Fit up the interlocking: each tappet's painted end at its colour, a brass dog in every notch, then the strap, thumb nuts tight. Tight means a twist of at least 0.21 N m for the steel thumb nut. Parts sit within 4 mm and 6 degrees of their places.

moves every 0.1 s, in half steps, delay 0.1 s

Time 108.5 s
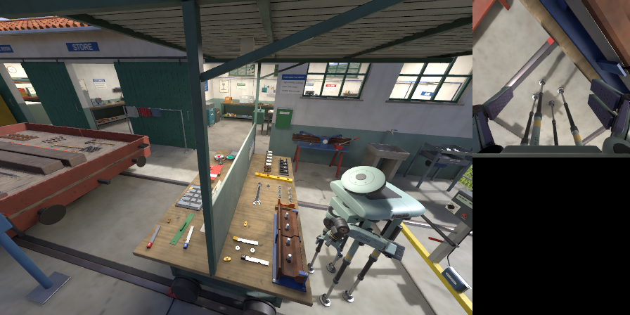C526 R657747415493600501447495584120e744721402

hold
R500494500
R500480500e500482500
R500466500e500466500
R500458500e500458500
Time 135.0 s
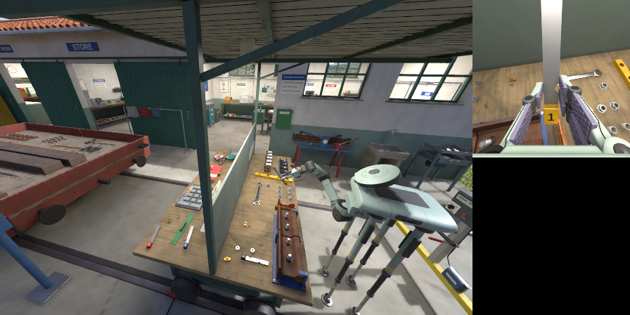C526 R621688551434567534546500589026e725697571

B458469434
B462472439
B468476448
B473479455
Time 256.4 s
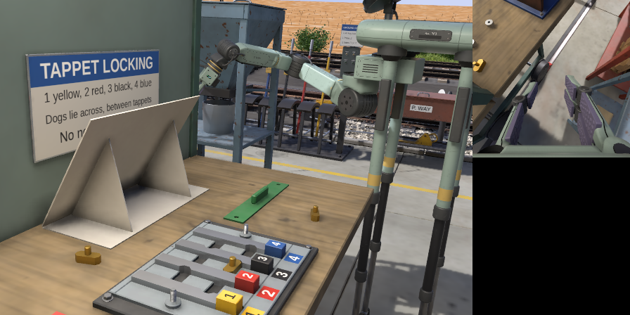C516 R460576695443582492485499599048e570541749

R476510446504470493500
R468514426504458491500
R466516416502452491500
R464516410500450494500
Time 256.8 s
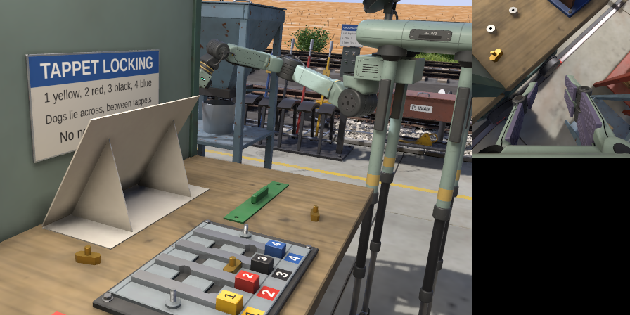C516 R454579681453586479457499590048e558545740

R466516408499450496500
R468516409497450497500
R470516407494448500500
R471516402493448504500
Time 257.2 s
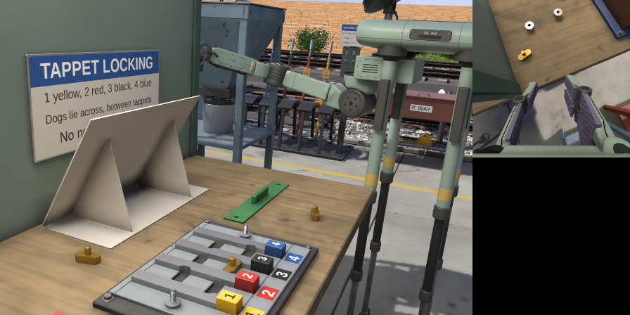C516 R447583660468586461426503567048e544552725

R473516404491450506500
R478516405489452507500
R479518408488454509500
R483526420488460509500
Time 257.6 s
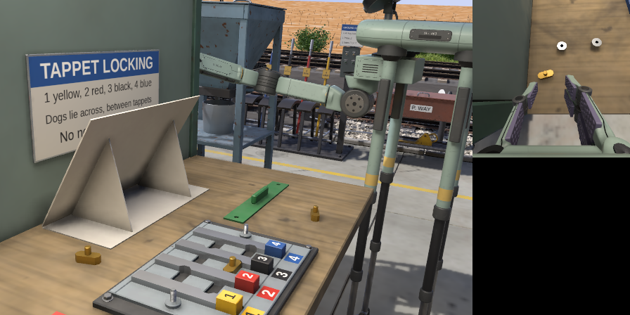C516 R442586639482581444406503535048e535557705

R486530438490470509500
R490532461496482507500
R495528481497492505500
R499518494
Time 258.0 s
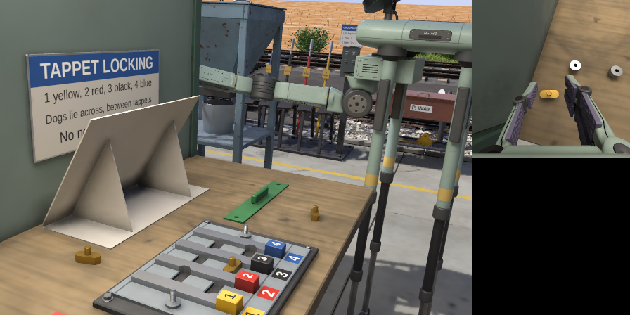C516 R440593629488578438402500519048e532562694

hold
hold
hold
hold
R502516500500498500480
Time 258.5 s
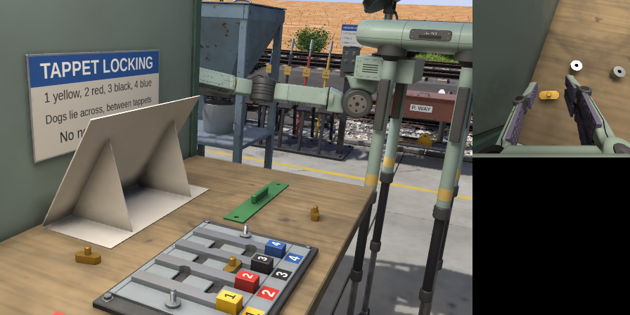C516 R440594629488577438402500519048e532562695

R503532497
R503540497500498500500
R504540499
R504532499500498500500
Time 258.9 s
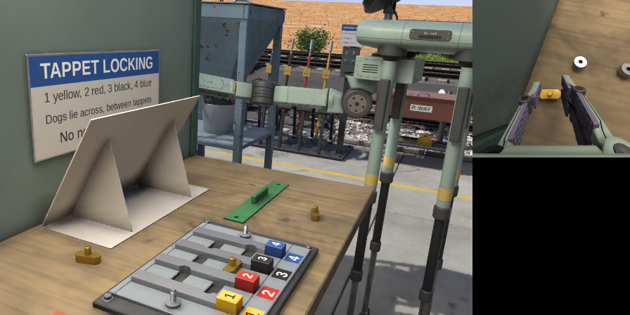C516 R440601629488577438402500518028e532566696

R502526500
R500514500
R500504500
hold
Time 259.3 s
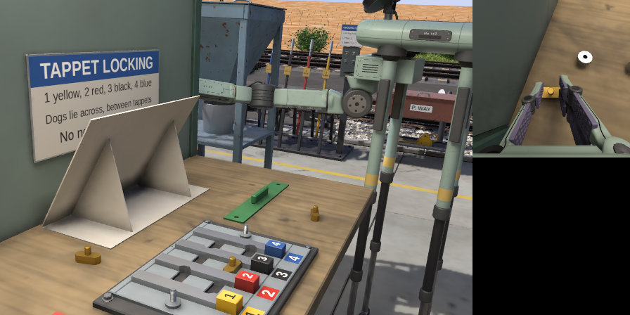C516 R441605628489577437401500517028e532568696

R500500500502500500472
hold
hold
hold
hold
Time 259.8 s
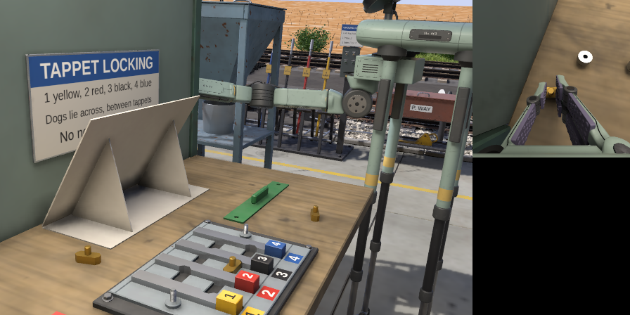C516 R441605629489578438401500517012e532568696

hold
hold
hold
hold
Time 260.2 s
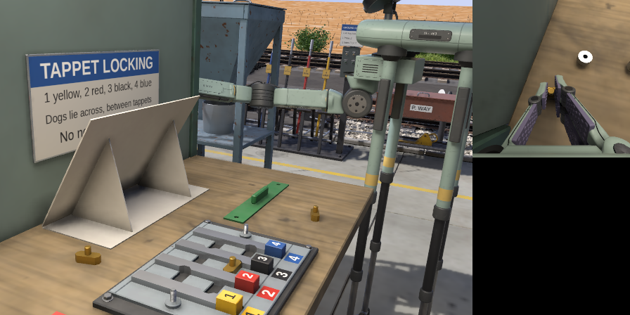C516 R441605629489578438401500517011e532568696

hold
R500478500
R500454500
R501428506501502498500
R506412517503508495500
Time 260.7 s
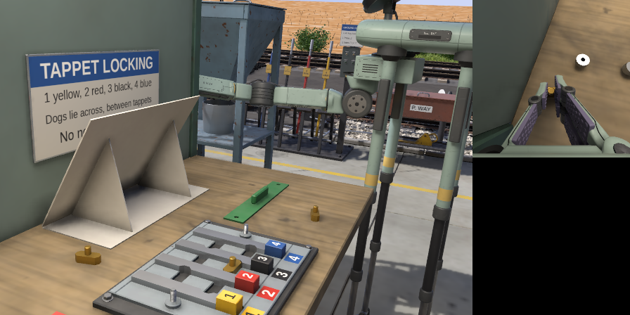C516 R441598629489578438402500517011e532563695

R511412545508522492500
R518422572515534488500
R525440591519544485500
R528454600519550485500
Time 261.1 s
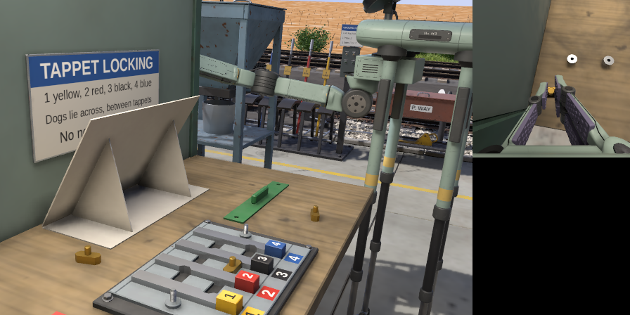C516 R444581640484584448407505536011e536552706

R531466604519554487500
R533468605518556489500
R534468599516556492500
R536468600515558496500
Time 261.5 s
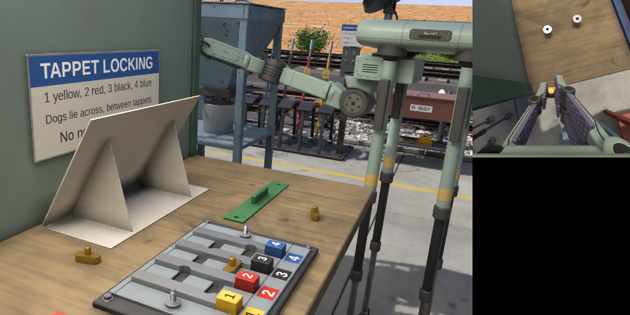C516 R450573662474591469430504571011e545541722

R539468597515558500500
R540468593513558503500e554458550
R544468592512560505500e552472549
R546468589508558508500e545496548
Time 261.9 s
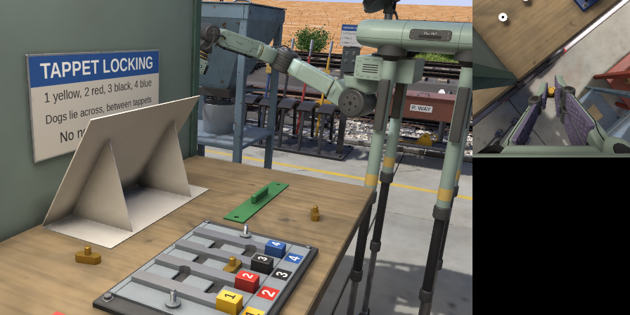C516 R459566684464593493468494595011e558532735

R545468587507556513500e545504546
R545466586508556516500e552488542
R549466585507556521500e554488542
R550466582506554523500e552500540
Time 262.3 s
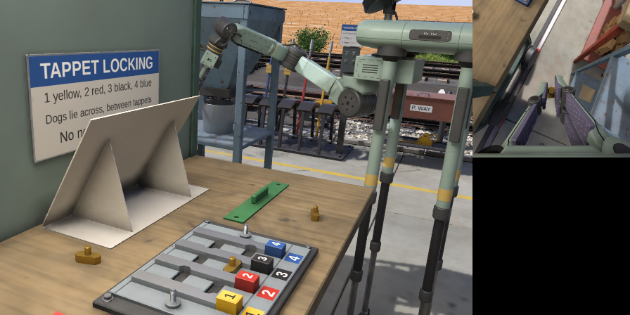C516 R470559703455588517512487599011e569531745

R546472573502546522500e548500533
R539474562501540520500
R530480546502530516500
R519488526501518510500
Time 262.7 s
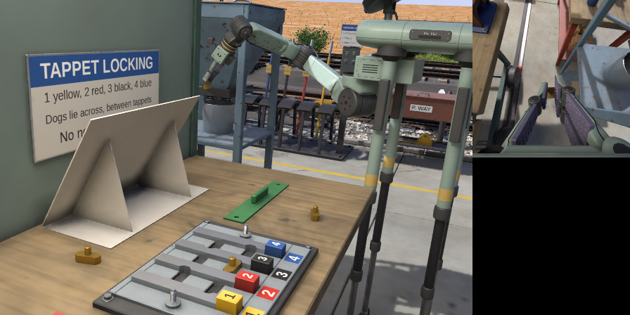C516 R479553718449579534545490589011e579530751

R507494513500508506500
R501498504500502502500
hold
hold
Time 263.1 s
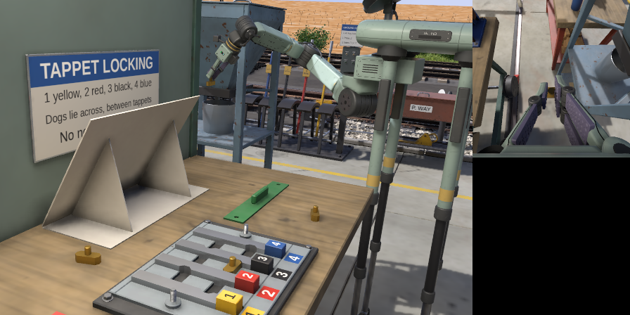C516 R481552721448577537550492586011e581530751

B499500500
B495502500
B488506500
B480511500
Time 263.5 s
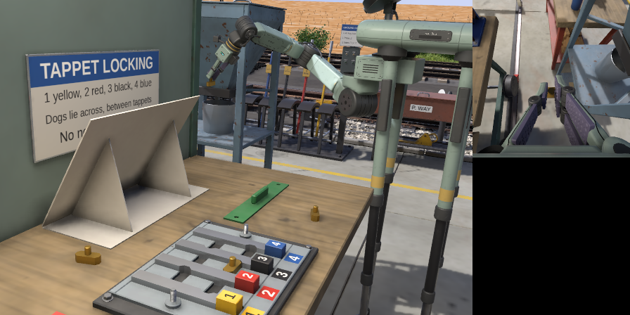C516 R482552720449577537550492586011e582530749

B472515500
B465519500
B458522501
B452525501
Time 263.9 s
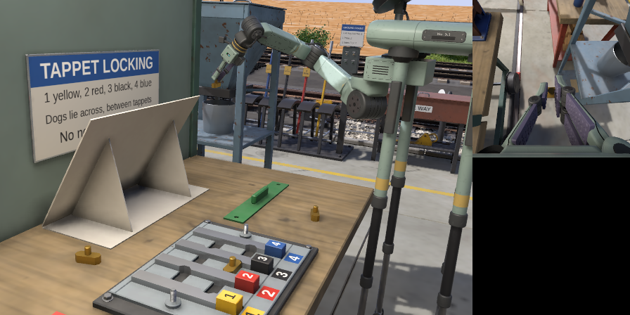C516 R489552707448577537550492586011e591530735

B448527500
B445529500
B442531500
B440532500
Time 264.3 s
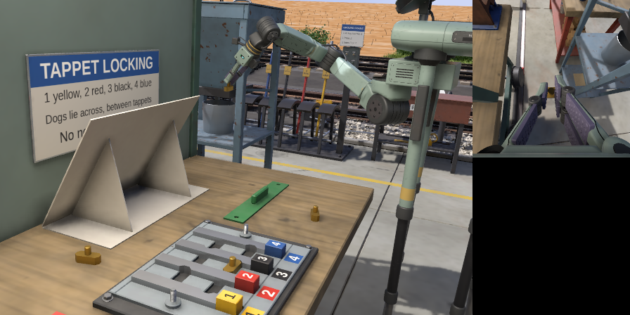C516 R503552684448577537550492586011e605530712

B438532500
B441531501
B443530501
B445529500
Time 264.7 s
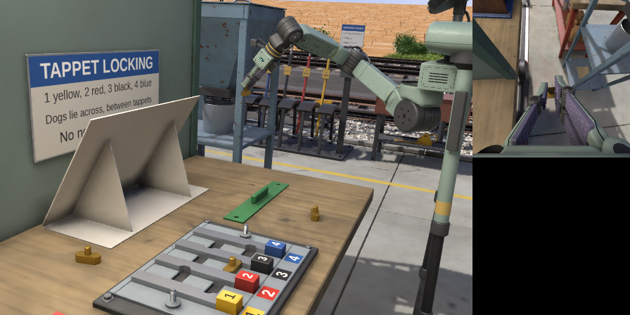C516 R519552658448577537550492586011e621530686

B449527500
B455524500
B461521500
B467517500
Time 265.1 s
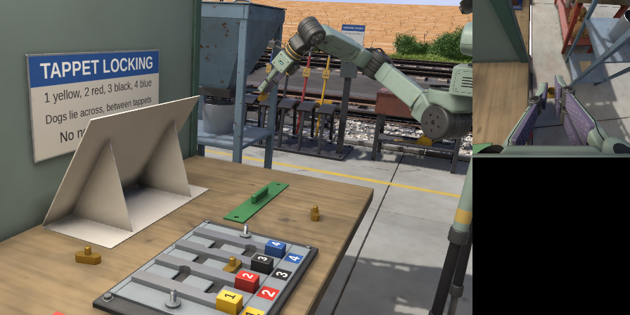C516 R532552637448577537550492586011e633530667

B475513501
B483509501
B491505500
hold
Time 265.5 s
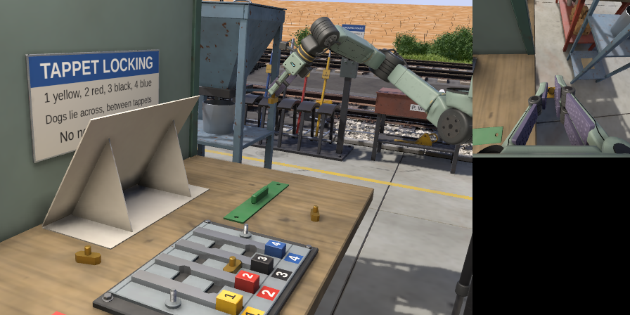C516 R538552627448577537550492586011e638530658

B500502500
B499506500
B498509501
B497512501
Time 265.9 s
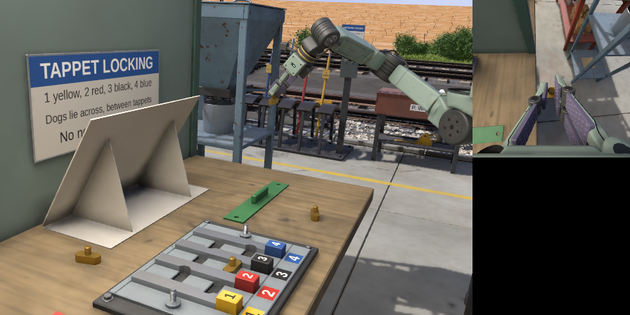C516 R537552626448577537550492586011e637530657

B496515501
B495518501
B494520502
B494523502
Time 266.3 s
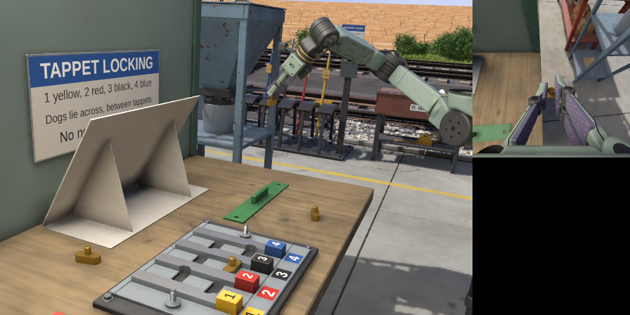C516 R535552618448577537549492587011e634530649

B494525502
B494528502
B493530502
B492532502
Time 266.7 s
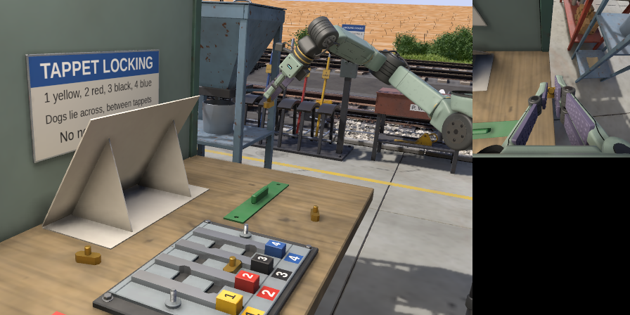C516 R531552606448577537549492587011e630530636

B491534503
B491536503
B491537503
B490539503
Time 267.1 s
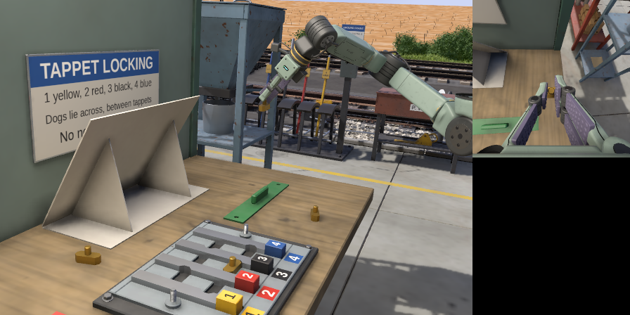C516 R527552589448577536548492587011e625530620

B490541503
B490543503
B489543503
B489543503
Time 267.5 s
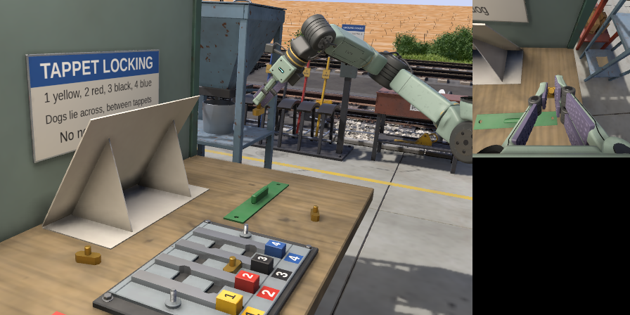C516 R521552569447577536547492588011e619530601

B489544503
B489545503
B489545504
B489545504
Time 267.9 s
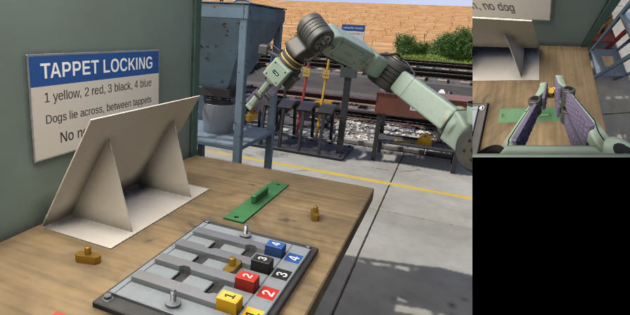C516 R515552548447577535546492588011e613530580

B489544503
B489545503
B489544503
B489543504
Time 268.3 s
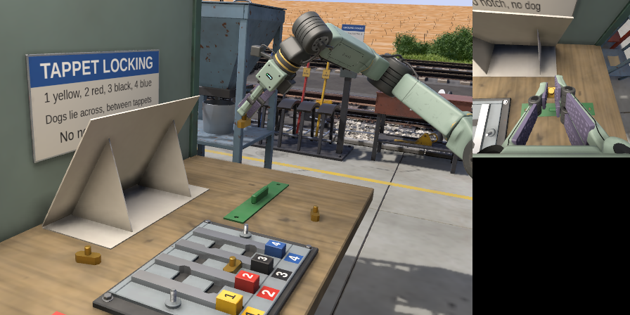C516 R510552526447577535545492589011e607530560

B490542503
B490542503
B490540503
B490538503
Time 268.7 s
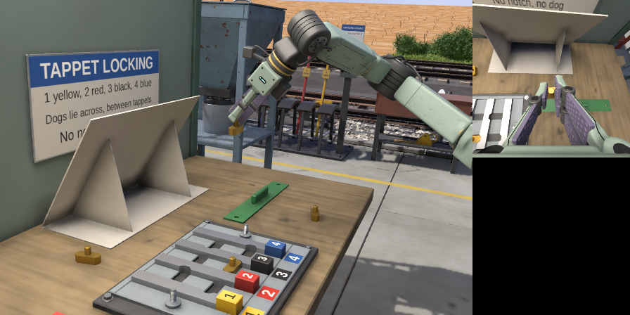C516 R505552506446577534545492589011e602530540

B491536503
B492535503
B492534503
B492531502
